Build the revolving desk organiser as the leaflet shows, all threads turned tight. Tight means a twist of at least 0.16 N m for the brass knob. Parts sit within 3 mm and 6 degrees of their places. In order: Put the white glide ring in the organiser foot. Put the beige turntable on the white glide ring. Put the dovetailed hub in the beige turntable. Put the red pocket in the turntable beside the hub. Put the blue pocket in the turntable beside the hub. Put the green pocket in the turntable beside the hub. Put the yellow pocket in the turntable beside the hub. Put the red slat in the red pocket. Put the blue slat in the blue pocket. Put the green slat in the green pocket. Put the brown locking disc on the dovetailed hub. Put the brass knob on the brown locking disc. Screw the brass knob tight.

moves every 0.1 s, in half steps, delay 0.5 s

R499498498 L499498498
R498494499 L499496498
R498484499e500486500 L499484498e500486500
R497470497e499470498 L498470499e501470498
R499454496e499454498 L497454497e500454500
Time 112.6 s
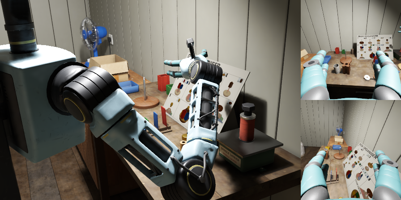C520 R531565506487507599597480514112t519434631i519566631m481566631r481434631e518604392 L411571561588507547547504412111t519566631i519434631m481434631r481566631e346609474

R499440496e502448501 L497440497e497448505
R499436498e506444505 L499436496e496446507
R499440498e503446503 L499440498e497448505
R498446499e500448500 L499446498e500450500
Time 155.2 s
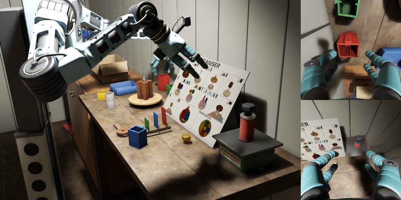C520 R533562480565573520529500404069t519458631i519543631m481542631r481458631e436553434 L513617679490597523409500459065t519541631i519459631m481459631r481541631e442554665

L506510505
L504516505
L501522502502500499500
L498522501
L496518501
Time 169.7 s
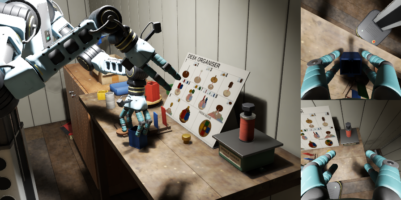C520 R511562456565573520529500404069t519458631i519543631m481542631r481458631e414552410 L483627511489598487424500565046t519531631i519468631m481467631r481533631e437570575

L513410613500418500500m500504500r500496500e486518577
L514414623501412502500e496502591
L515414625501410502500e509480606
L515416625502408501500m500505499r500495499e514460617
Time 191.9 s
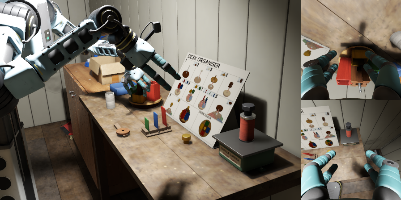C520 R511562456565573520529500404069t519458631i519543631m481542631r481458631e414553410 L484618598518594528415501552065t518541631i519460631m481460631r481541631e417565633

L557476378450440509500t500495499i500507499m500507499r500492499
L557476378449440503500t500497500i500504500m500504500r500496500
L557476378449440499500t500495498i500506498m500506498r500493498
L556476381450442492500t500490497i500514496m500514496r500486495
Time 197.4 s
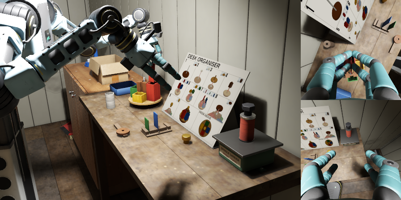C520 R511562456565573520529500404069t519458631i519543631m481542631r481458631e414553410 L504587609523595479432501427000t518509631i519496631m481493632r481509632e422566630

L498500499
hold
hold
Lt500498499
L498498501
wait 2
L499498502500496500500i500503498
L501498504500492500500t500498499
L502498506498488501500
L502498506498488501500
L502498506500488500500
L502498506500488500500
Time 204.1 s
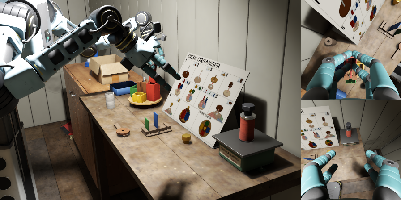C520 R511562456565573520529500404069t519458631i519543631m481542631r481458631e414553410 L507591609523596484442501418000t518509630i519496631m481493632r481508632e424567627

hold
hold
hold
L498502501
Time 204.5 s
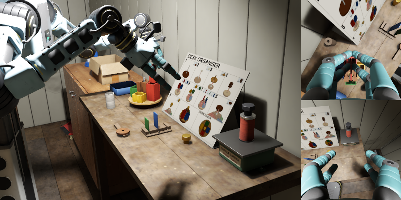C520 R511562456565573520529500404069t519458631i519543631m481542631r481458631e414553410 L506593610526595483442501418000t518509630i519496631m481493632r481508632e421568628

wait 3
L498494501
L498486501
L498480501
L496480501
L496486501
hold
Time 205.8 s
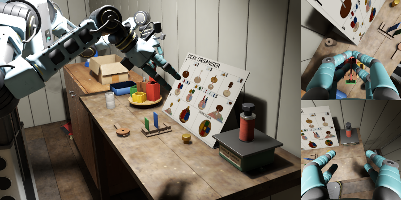C520 R511562456565573520529500404069t519458631i519543631m481542631r481458631e414553410 L506590610525595483442501418000t518509630i519496631m481493632r481509632e422567628

hold
L498496501
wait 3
L498504499501500502500
L498510499
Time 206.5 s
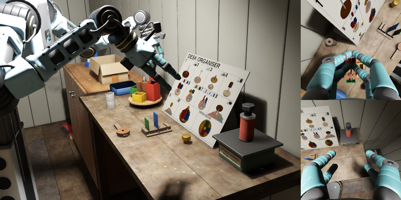C520 R511562456565573520529500404069t519458631i519543631m481542631r481458631e414553410 L506589610525595483442501418000t518509630i519496631m481493632r481509632e423567628

L499512498503498503500
L499514498504498505500
L498510499
L498508501
L498508501
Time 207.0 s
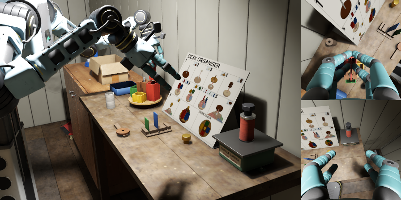C520 R511562456565573520529500404069t519458631i519543631m481542631r481458631e414553410 L507589610525595483442501418000t518509630i519496631m481493632r481509632e423567628

L498508501
L498506501
L500504500
L501504498
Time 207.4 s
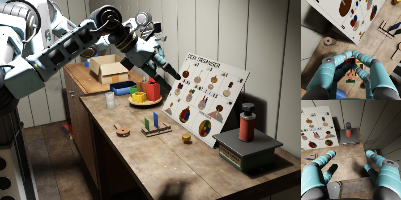C520 R511562456565573520529500404069t519458631i519543631m481542631r481458631e414553410 L507592609523596485443500418000t518509630i519496631m481493632r481509632e424567627

L501504498
L498508501497500497500
L495512504496500495500
L493508506496500495500
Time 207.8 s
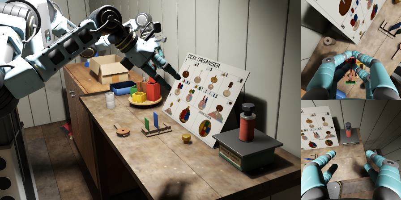C520 R511562456565573520529500404069t519458631i519543631m481542631r481458631e414553410 L507593609523596485443501418000t518509630i519496631m481493632r481508632e423567627

hold
hold
hold
Lt500499499
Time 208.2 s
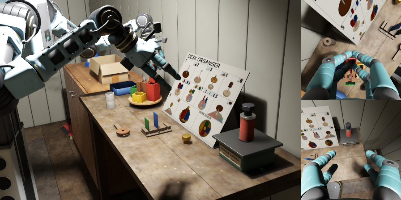C520 R511562456565573520529500404069t519458631i519543631m481542631r481458631e414553410 L507594609524596484443500418000t518509630i519496631m481493632r481508632e423568627

hold
hold
hold
hold
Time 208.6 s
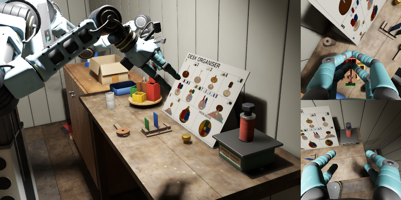C520 R511562456565573520529500404069t519458631i519543631m481542631r481458631e414553410 L507594609525595483443500418000t518509630i519496631m481493632r481508632e422568627

L498502501
hold
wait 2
L496500501
Lt500498500
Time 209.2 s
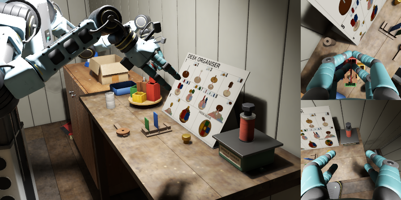C520 R511562456565573520529500404069t519458631i519543631m481542631r481458631e414553410 L507594609525595483443500418000t518509630i519496631m481493632r481508632e422568627

hold
hold
Lt500498499i500504498
hold
hold
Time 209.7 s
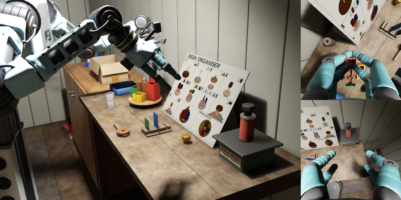C520 R511562456565573520529500404069t519458631i519543631m481542631r481458631e414553410 L507595609525595483443500418000t518509630i519496631m481493632r481508632e421568627

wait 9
Li500503498
hold
hold
hold
hold
hold
hold
hold
hold
L498492501
L498486501
L498480501
L498480501
L498486501
hold
hold
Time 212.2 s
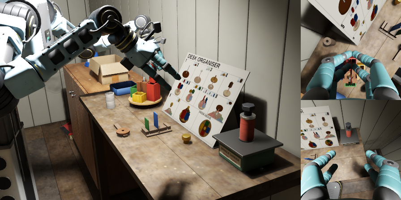C520 R511562456565573520529500404069t519458631i519543631m481542631r481458631e414553410 L507594609525595483443500418000t518509630i519496630m481493632r481509632e422568627

hold
hold
L498502501
L499506502502502501500i500504499
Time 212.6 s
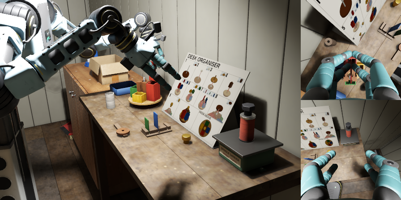C520 R511562456565573520529500404069t519458631i519543631m481542631r481458631e414553410 L507591609525595483443500418000t518509630i519496630m481493632r481509632e422568628

L501510504503502503500
L501512504503502503500
L501510502
L499508502
L498506501
L498508501
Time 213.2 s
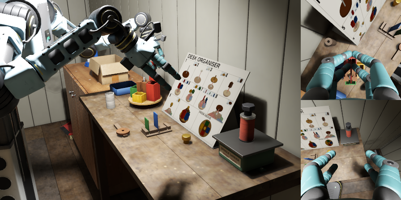C520 R511562456565573520529500404069t519458631i519543631m481542631r481458631e414553410 L507592609524596484442501418000t518509630i519496630m481493632r481509632e423568628

L500506500
hold
L501500498
L501502498
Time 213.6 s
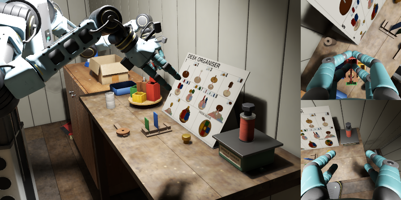C520 R511562456565573520529500404069t519458631i519543631m481542631r481458631e414553410 L507594610523596484442501419000t518509630i519496631m481493632r481509632e423567627

L498506501499500498500
L495508504496500495500
L493506504
hold
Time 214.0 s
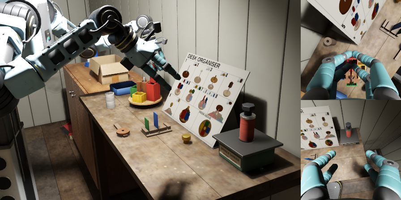C520 R511562456565573520529500404069t519458631i519543631m481542631r481458631e414553410 L508595610523596484442501419000t518509630i519496631m481493632r481509632e423568627

hold
hold
hold
L494506502497500497500
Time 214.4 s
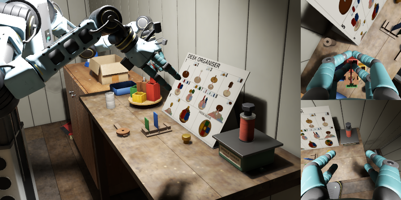C520 R511562456565573520529500404069t519458631i519543631m481542631r481458631e414553410 L508596610525595483442501419000t518509630i519496631m481493632r481509632e422568627

L491514505493500492500
L488522508492500488500
L488528508492500488500
L489540505
L493550504
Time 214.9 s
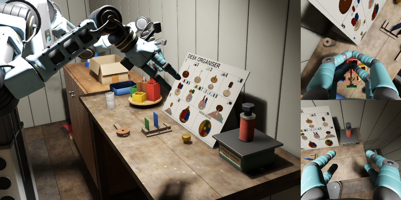C520 R511562456565573520529500404069t519458631i519543631m481542631r481458631e414553410 L508596610525595483442501419000t518509630i519496631m481493632r481509632e421569627

L496550501
L498540499
L494524493499510498500
L488510489499524498500
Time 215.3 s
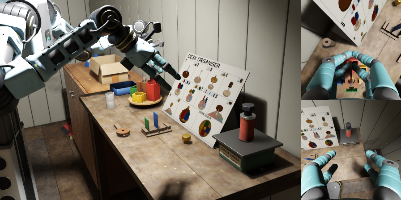C520 R511562456565573520529500404069t519458631i519543631m481542631r481458631e414553410 L506601611531593479442501419000t518509630i519496631m481493632r481509632e415572628

L480502483500542500500
L472500477500554500500
L468500476500562500500
L464500477500564500500i500503498
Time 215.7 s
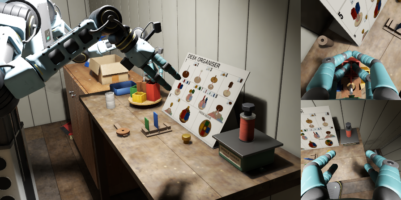C520 R511562456565573520529500404069t519458631i519543631m481542631r481458631e414552410 L506608611532592478442501419000t518509630i519496631m481493632r481508632e413573627

L468500483498554501500
L474500489498542501500
L484500494498524501500
L491498498500512500500
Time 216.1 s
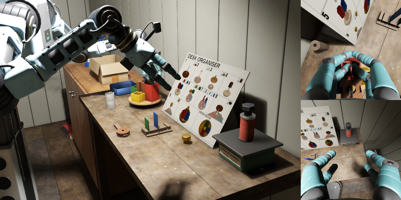C520 R511562456565573520529500404069t519458631i519543631m481542631r481458631e414553410 L502610607526592471423501436000t518509630i519496631m481493632r481509632e413572629

hold
hold
L498500501
hold
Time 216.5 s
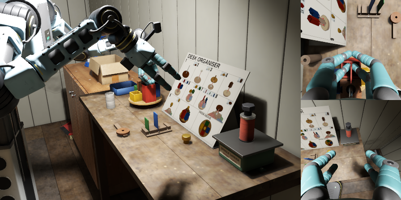C520 R511562456565573520529500404069t519458631i519543631m481542631r481458631e414553410 L498610604516592464408501461000t518509630i519496630m481493632r481509632e413571630

Lt500501500i500499500m500504498r500496498
L499498498t500506501i500491501m500496499r500502499
L500486487t500509501i500486501m500491499r500507499
L501476470498498501500m500491499r500507499
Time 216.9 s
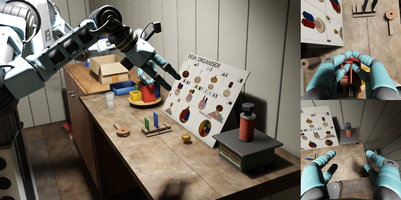C520 R511562456565573520529500404069t519458631i519543631m481542631r481458631e414553410 L497609604514592464406501466000t518509630i519496630m481493632r481509632e413571630

L504482430m500492499r500507499
L509498391498496499500t500501500i500497500m500497500r500503500
L511510363
L512514352498496499500t500499500i500501500
